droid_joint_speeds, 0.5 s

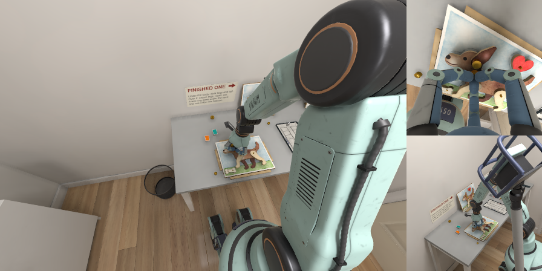R joints 6 17 126 3 27 88, 357 -38 46, 0 0 -100, -10 -99 0, 4, tips 0 -11 131, 9 5 131, -8 4 131. Torso joints 228. Base. Camera 46 195 665, 57 -12 -81, -21 -98 0

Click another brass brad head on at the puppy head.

[0.00, 0.00, 0.00, 0.00, 0.00, 0.00, 0.96, 0.000, -0.009, 0.001, 0.011, 0.006, 0.003, -0.012, 0.008, 0.002, 0.000, 0.000, 0.000, 0.000]
